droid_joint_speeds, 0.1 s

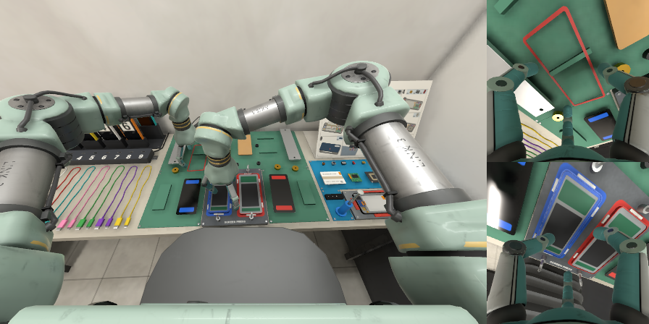R joints 102 3 -105 105 -108 87 -18, 392 62 57, 0 0 -100, 4 -100 0, 87, tips 0 -32 147, 45 26 146, -61 35 147. L joints 96 32 -110 78 -105 86 -70, 583 208 24, 0 -4 -100, 1 -100 4, 101, tips 0 59 147, 51 -29 147, -50 -29 147. Torso joints 287. Base. Head 0 48. Camera 105 2 517, 67 0 -75, 0 -100 0

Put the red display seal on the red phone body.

[0.00, 0.00, 0.00, 0.00, 0.00, 0.00, 0.00, 0.39, 0.000, 0.000, 0.000, 0.000, 0.000, 0.000, 0.000, 0.000, 0.000, -0.03, -0.03, -0.02, -0.06, 0.02, 0.02, -0.07, 0.29, 0.000, 0.000, 0.000, 0.000, 0.000, 0.000, 0.000, 0.000, 0.000, 0.000, 0.000, 0.000, 0.00, 0.00, 0.00]
